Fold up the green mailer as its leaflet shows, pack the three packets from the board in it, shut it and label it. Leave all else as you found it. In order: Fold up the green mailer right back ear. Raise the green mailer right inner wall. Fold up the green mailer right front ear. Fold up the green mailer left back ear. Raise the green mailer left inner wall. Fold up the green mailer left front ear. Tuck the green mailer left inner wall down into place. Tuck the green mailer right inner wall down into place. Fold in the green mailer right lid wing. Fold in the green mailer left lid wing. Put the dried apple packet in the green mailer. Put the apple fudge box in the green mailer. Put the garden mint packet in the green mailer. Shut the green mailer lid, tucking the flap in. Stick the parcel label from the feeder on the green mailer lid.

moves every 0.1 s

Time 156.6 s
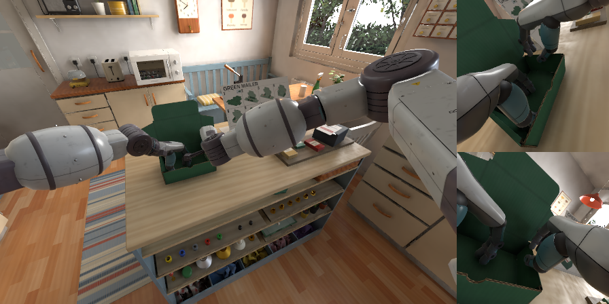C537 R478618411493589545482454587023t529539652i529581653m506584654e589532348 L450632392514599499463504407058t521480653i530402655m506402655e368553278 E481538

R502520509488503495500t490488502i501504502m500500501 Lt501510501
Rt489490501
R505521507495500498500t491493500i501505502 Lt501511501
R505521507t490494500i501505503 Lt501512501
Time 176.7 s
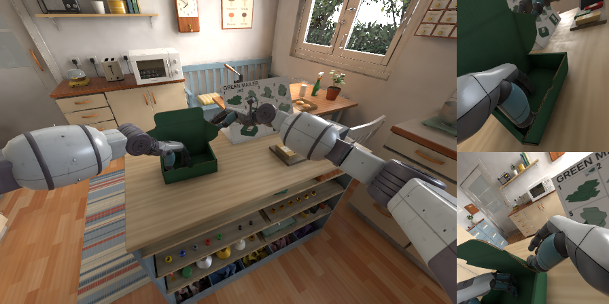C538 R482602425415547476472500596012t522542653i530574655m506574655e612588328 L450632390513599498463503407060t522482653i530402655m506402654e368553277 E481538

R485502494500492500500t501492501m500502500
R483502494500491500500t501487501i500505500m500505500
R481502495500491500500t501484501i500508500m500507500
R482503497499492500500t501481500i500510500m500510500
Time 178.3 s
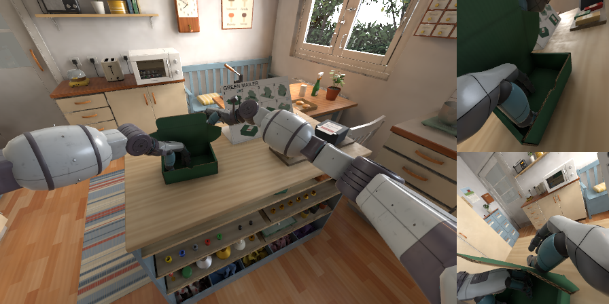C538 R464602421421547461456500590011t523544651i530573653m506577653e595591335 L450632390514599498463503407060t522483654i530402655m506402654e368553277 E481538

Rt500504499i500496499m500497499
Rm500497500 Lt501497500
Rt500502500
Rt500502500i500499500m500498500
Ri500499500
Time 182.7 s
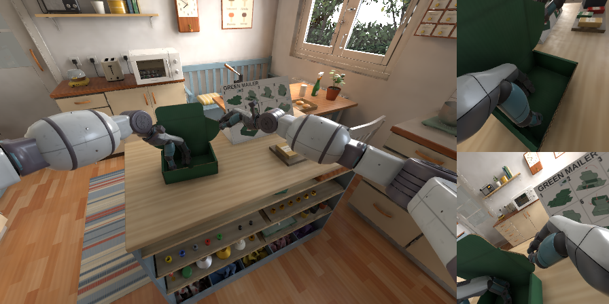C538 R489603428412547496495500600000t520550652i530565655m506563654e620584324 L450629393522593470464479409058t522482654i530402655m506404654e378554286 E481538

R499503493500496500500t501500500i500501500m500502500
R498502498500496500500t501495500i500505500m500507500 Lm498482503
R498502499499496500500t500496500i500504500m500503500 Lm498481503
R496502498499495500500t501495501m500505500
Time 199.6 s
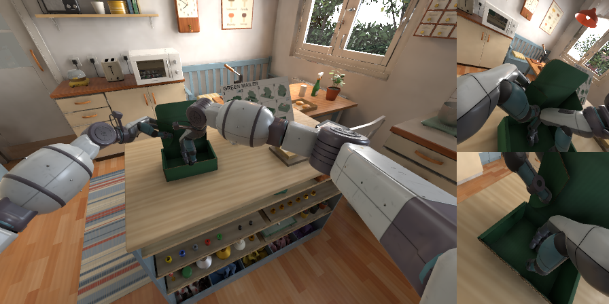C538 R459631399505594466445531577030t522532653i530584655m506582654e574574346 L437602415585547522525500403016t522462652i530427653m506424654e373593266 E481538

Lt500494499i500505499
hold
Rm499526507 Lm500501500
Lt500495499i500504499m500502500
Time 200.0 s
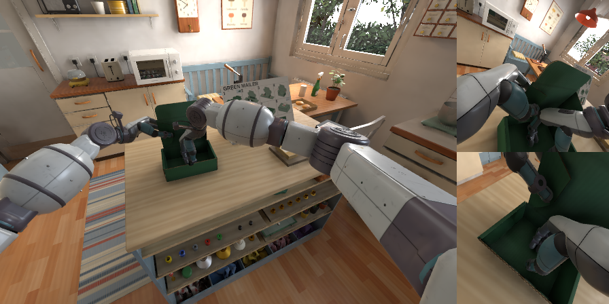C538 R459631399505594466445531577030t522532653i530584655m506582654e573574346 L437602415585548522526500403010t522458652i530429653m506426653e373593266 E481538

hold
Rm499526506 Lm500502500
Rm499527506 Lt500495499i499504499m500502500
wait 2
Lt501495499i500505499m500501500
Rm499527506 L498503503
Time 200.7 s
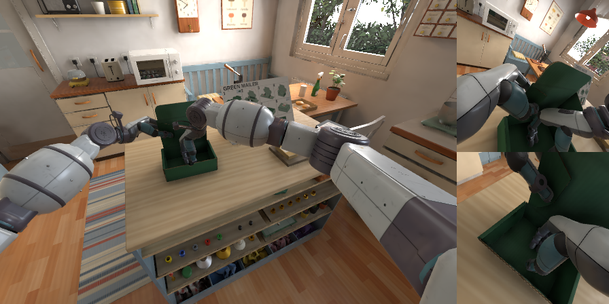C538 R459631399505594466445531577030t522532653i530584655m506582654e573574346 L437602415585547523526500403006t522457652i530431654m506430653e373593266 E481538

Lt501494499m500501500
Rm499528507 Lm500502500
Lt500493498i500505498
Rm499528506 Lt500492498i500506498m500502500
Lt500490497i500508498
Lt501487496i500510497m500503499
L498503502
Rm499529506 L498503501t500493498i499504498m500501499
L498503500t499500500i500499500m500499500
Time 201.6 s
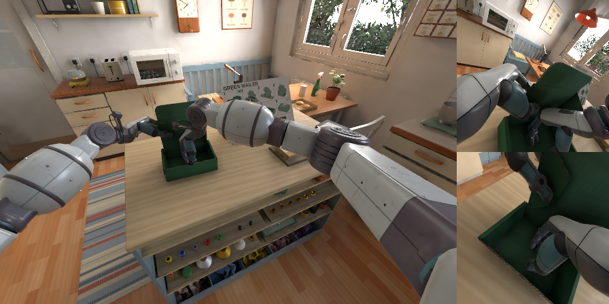C538 R459631399505594466445531577030t522532653i530584655m506583654e573574346 L437602414585547523526500403005t522457653i530432654m506432653e373593266 E481538

L497503500t500501500i500499500
hold
L497503501
L496502500i500500499m500499500
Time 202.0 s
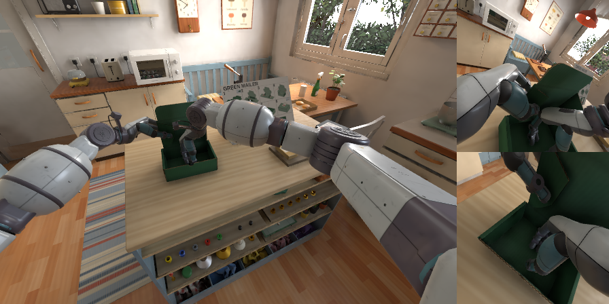C538 R459631399505594466445531577030t522532653i530584655m506583654e573574347 L437602414585548523526500403009t522459653i530430654m506430654e373593265 E481538

L495502498t500501500i500497500m500497500
L495502498t500506500i499491500m500491500
L496502498t500502500i499494500m500494500
Rm499529506 L495502498t500505499i499493499m500493500
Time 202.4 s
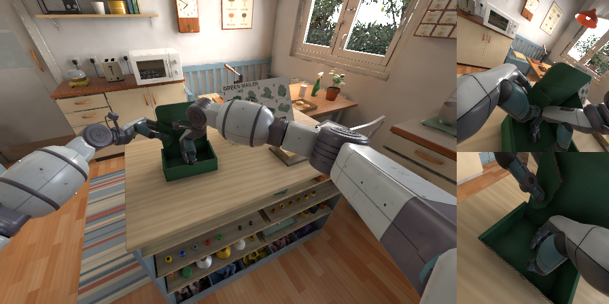C538 R459631399505594466445531578030t522532653i530584655m506583654e574574347 L435602412585548523526500403021t522464653i530423654m505423654e371594263 E481538

L494503498t500502499i500498500m500498500
L493503498t500506499i500495500m500495500
L490503496500499500500t500505500m500496501
L484502494500497500500t500508500i500494500m500494500e488497487
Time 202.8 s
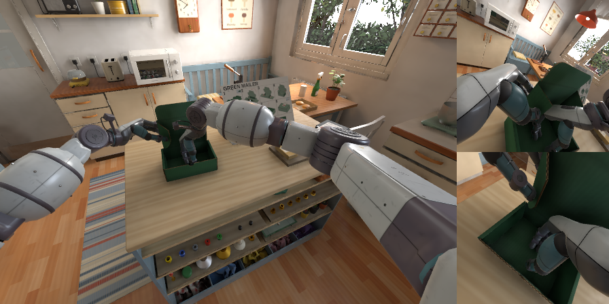C538 R459631399505594466445531578030t522532653i530584655m506583654e573574346 L433602410585548523526500403031t521469652i530418654m505418654e370594261 E481538

R501507498500499501500 L474502492500495500500t500505501i500497501e484496482
R503495495503499502500m499530506 L462502490500495499500t500501500m500498500e483496478
R503478494505500502500 L464502485498496504500t500502500i500496500m500495500e480489477
R502461495506501502500m500520503 L479500478495497513500t500505501i500492500m500492501e477477481
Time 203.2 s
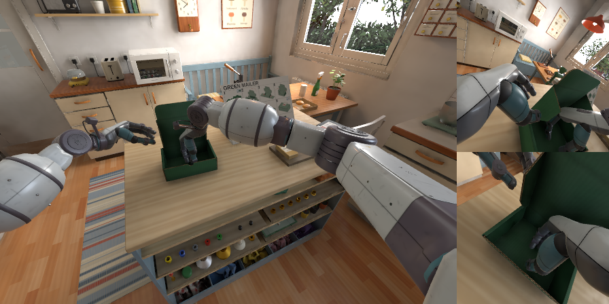C538 R460628397504595470444527578039t522532653i530584655m505599659e578572345 L421602405583548528532500405040t521474653i530414655m505414654e362591252 E481538

R501448495505502502500m500494500 L498499473492499521500t500505501e479469488
R504443494505503502500m501479498 L508498471491500525500t500502500e484467495
R513452486507504503500t500485500i500515500m501493496 L516503475490499526500i500499500m500499500
R527471472511505505500t500482500i500518500m501503495 L524510482488497525500
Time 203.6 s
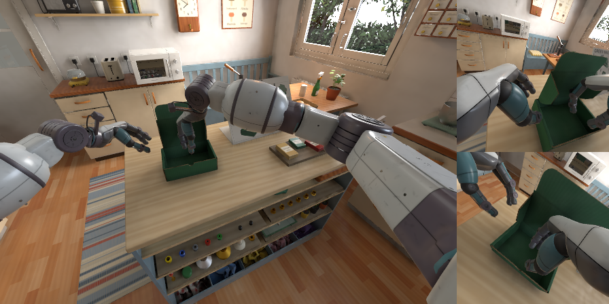C538 R460608396500598478446519582038t522532654i530584655m506597659e584563346 L419603394565572524534500406052t521478653i530406655m505406655e356579248 E481538

R542487466512506506500t500481500i500518500m500510497 L531515489487494522500
R554494471512506505500t500486500i500513500m500509498e568501474 L537515494487493521500
R560495486510506502500t500488500i500512500m500509499e563495473 L530512497490495516500
R561499502508504499500t500489500i500511500m500510500e555493473 L516507499494498509500
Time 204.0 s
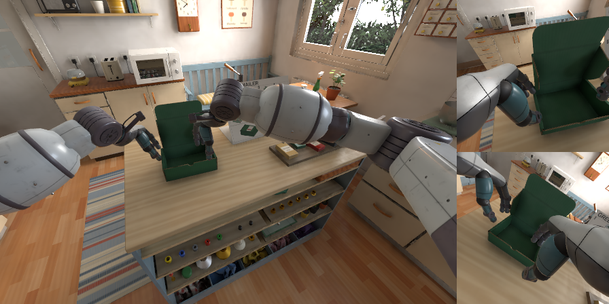C538 R481601385492600498454498589081t522508654i530609655m506609655e609563336 L431609389538592514543496410051t521478653i530406655m505406655e360575260 E481538

R560499514506503498500t500489500i500511500m500511500e548492473 L503504500
R560500519505503497500t500489500i500510500m500511500e544491473
R559501519504502495500t500489499i499507500m500511499e540490474
R558503520504502493500t500490498i499507500m500511500e532491477
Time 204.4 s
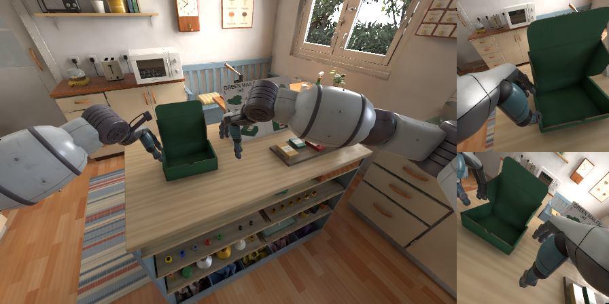C538 R506600392496600506457492590109t522493654i530622655m506623655e629559326 L432610389535593512544495410051t521478653i530406655m505406655e362574261 E481538

R555502521504502491500t500492498i500509498m500509499e525491481
R551505521503501489500e519492485
R549506521503501487500e515494488
R548505522503501487500i500501500e512493490
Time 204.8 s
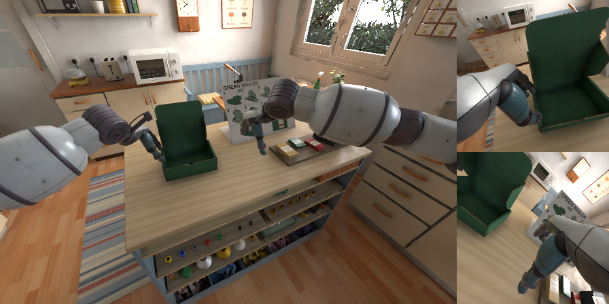C538 R525602400508599511457493590119t521485652i530631653m506631654e637556319 L432610389535593512544495410051t521478653i530406655m505406655e362574262 E481538

R548506522503501487500e512494490
R548506522503501487500e510495491
R548506521503501487500e508496492
R548506521503501487500e508496492
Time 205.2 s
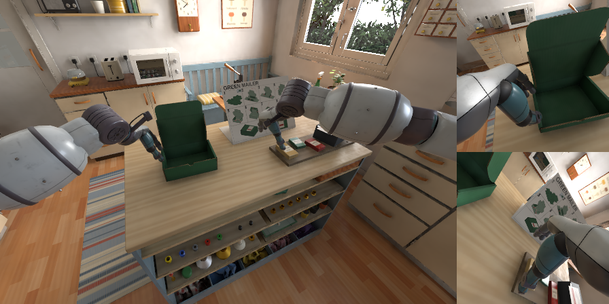C538 R548604410527595515458497591119t521485651i530630654m506632654e642554315 L432610389535593512544495410051t521478653i530406655m505406655e362574262 E481538

R538506517502501489500
R520503509
hold
hold
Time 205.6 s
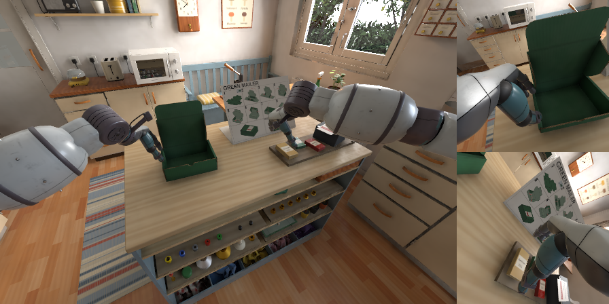C538 R559605415536592517458500591119t521485651i530630654m506632654e643554313 L432610389535593512544495410051t521478653i530406655m505406655e362574261 E481538

hold
hold
hold
R500500499 L501499499
R501499498 L501498498
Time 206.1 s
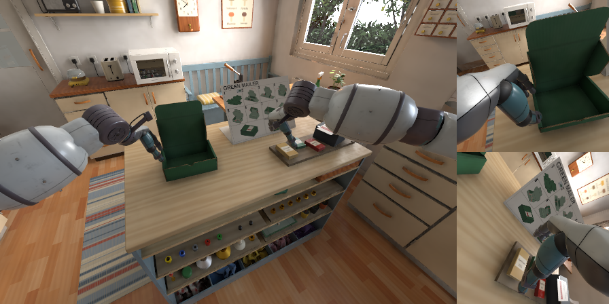C538 R559605414537592517458500591119t521485651i530630654m506632654e643554313 L432610389535593512544495410051t521478653i530406655m505406655e362574261 E481538

R501498498 L501498498
hold
hold
hold
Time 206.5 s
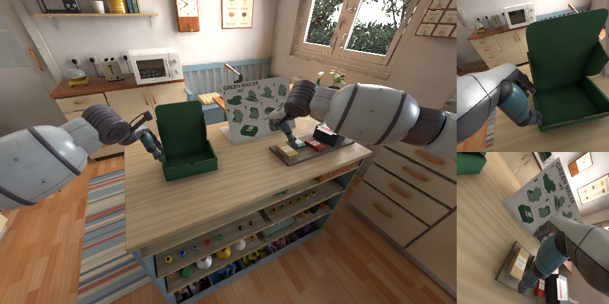C538 R559605414537592517458500591119t521485651i530630654m506632654e644553313 L433610389535593512544495410051t521478653i530406655m505406655e362574261 E481538

R507516504 L500510501
R515532508 L500518501
R520542511 L500521500
R519539511 L501515501e500504498
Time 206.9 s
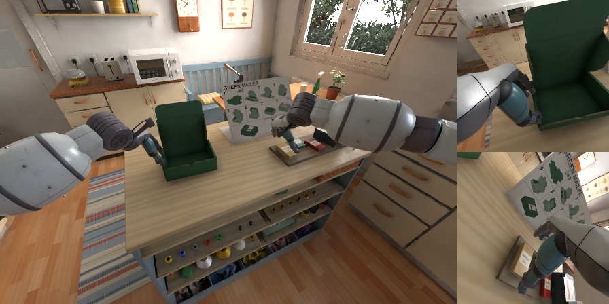C538 R564617417537592517459500591119t521485651i530630654m506632654e645556312 L433616389535593512543495410051t521478653i530406655m505406655e362577261 E481538

R515532508 L500514500
R510524505 L500515499
R507519504 L500516499i500499500
R505517505
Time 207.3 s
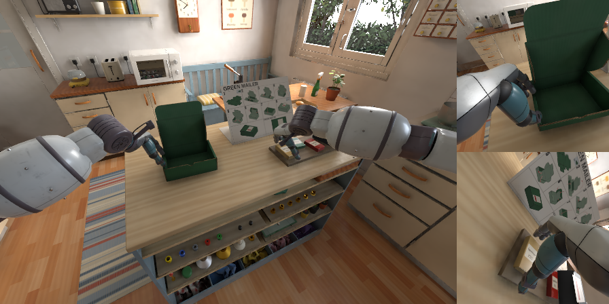C538 R569626420537592517458500591119t521485651i530630654m506632654e645559312 L432616390536593513543496410051t522477653i531406654m505406655e362577261 E481538

R504512504
Lt498501501
R500501502 L500515500499500501500
Rt500502501i500498501m500499501
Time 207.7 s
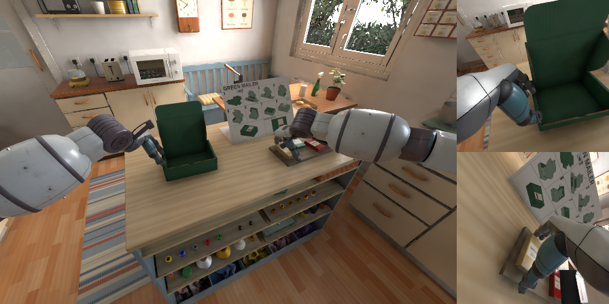C538 R569628420536592517458500591119t521485651i530630654m506632654e645560311 L432616390536593512543495410051t523477653i531406654m505406655e362577261 E481538

Rt500506502i500494501m500495501
Rt500509502i500491501m500492501 Lt497501501i498500501
Rt500511501i500490500m500490500
Rt500510500i500491500m500489500
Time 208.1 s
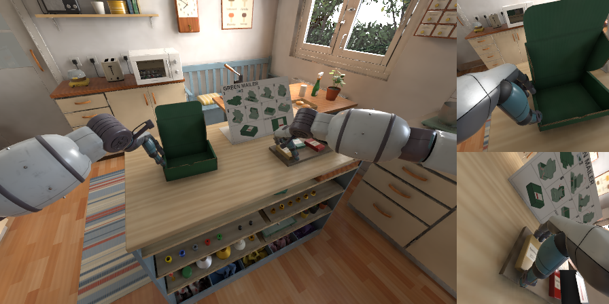C538 R569628420536592517458500591103t522497654i530618655m506622654e645560311 L432616390536593512543495410050t522477654i530407655m505406655e362577261 E481538

Rt500509500i500496500m500489500 Lt497501500
Rt500499500i500501500m500495500 Li499499500
Rt499501500i500499500m500501500
Rt499508501i500495501m500499500 Lt496502500
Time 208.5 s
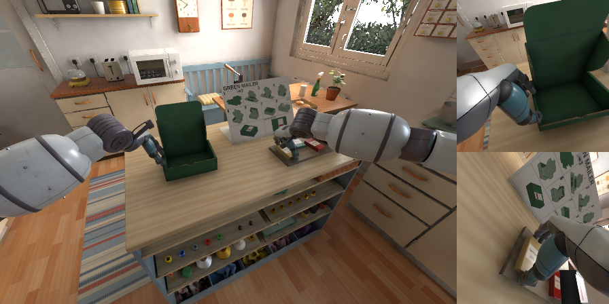C538 R569628420536592517458500591098t522498653i530616655m506617655e645560311 L432616390536593512543496410050t522477654i530407655m505406655e362577261 E481538

Rt500515501i500492501m500497500
Rt501516501i500490501m500495500 Li499499500
R499501502 Lt496502499i499499499
Rm500494500
Rm500495500
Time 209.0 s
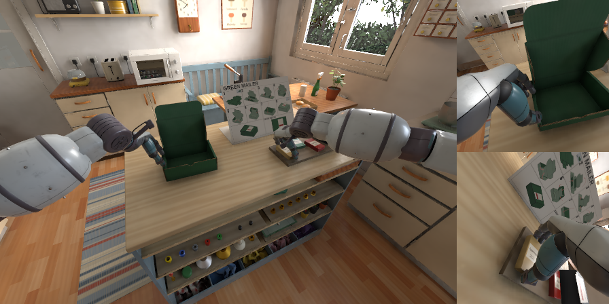C538 R569628420536592517458500591095t522501654i530615655m506617655e645560311 L432616390536593512543495410051t522478653i530406654m505406655e362577261 E481538

hold
Lt498501501i499499501m500501500
Lt499495500i500502500m500502499
Lt500490499i500505500m500504499
Lt500489499i500506500
Lt500491499i499505500
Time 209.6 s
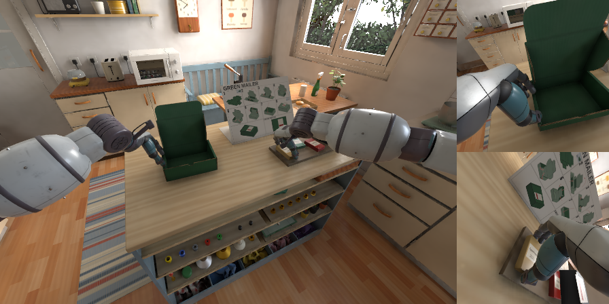C538 R569628420536592517458500591095t522501654i530615655m506617655e645560311 L432616390536593512543495410049t522476653i531406654m505409654e362577261 E481538

Lt500495500m501500500
R499502503 Lt500498500i499504500m500499500
R499502504 Lt499500500i499502500m500498500
hold
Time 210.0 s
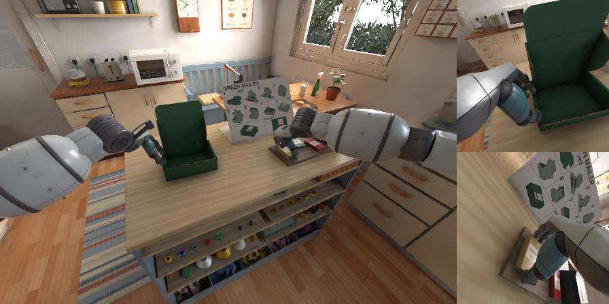C538 R569628421536592517458500591095t522501654i530615655m506617655e645560311 L432616390536593513543496410046t522474653i531407655m506408654e362577261 E481538

Lt499501500i499501500
Lm500499500
hold
R496493500e500493502 Lt499502501i499500500
R488474496
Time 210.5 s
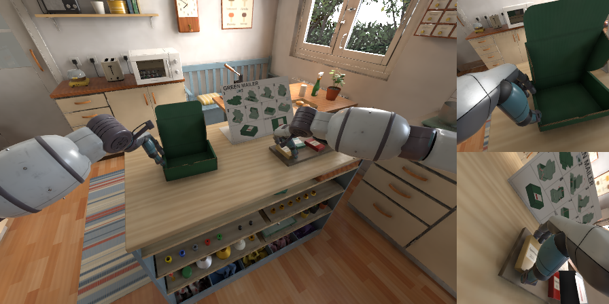C538 R568626420537591517458500591095t522501654i530615655m506617655e645559311 L432616389535593513543496410047t522475653i531407654m506407654e362577261 E481538

R480458493
R474453490
R469460487499495501500
R463469484498485503500
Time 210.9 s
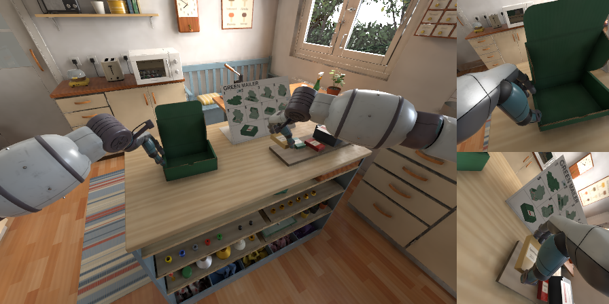C538 R558608415534592519454499589094t522501654i530615655m506617655e644555313 L432616389536593512543496410047t522474653i531407654m506407654e362577261 E481538

R457480481496476505500
R452487478495472507500e502493499
R448493477495470508500
R447495477496469508500
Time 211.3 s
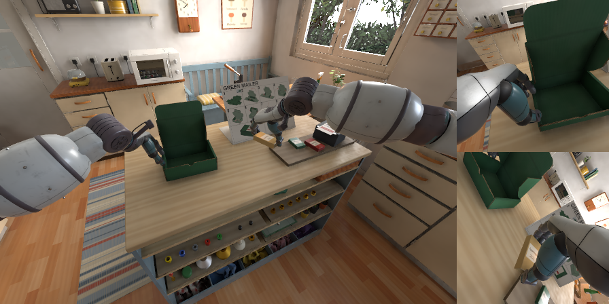C538 R540603407520595524427498568094t522501654i530615655m506617655e644553313 L432616390536593512543496410047t522474653i531407654m506407654e362577261 E481538

R447497477495469508500
R447497479495469508500
R446498483496470508500e482506517
R445500488497472506500e474508523
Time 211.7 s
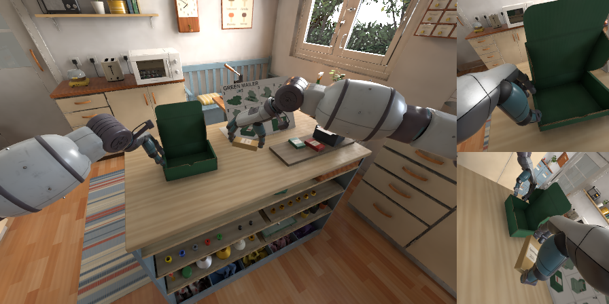C538 R515600396498597523404492527095t522501654i530615655m506617655e639555318 L432616389536593512543496410047t522474653i531407654m506407654e362577261 E481538

R444502494499475503500e468510527
R444505498503480501500e462510529
R444508502506483499500e460510528
R445509506507485498500e458509527
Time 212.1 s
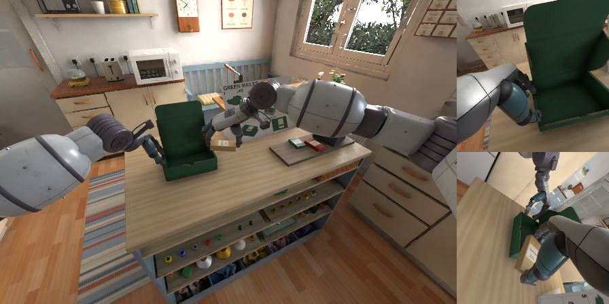C538 R495602395492596526400491502094t522501654i530615655m506617655e624558329 L432616389536593512543496410047t522475653i531407654m506407654e362577261 E481538

R446510508507485498500e455509526
R446509509507485498500e455507524
R446509509508485497500
R446511508508485497500
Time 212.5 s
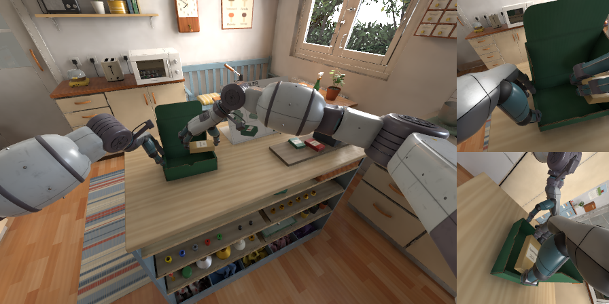C538 R471605398489593535403497477094t522501654i530615655m506617655e605562340 L432616390536593512543496410047t522474653i531407654m506407654e362577261 E481538

R452515509507487498500
R465524511504492499500
R480531512503496499500e478512505
R490535512e487513501
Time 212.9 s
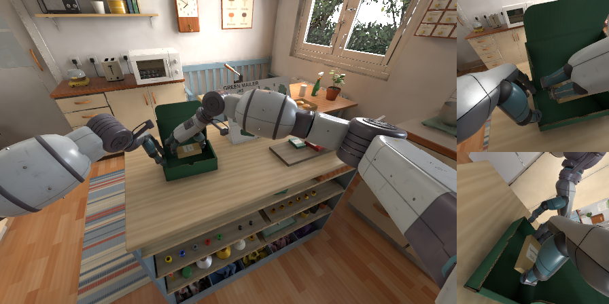C538 R458615402486591538406500466094t522501654i530615655m506617655e590566344 L432616389536593512543496410047t522475653i531407654m506407654e362577261 E481538

R495535512e491514499
R497536512500500501500e492516498
R497532510e493514499
R497526508
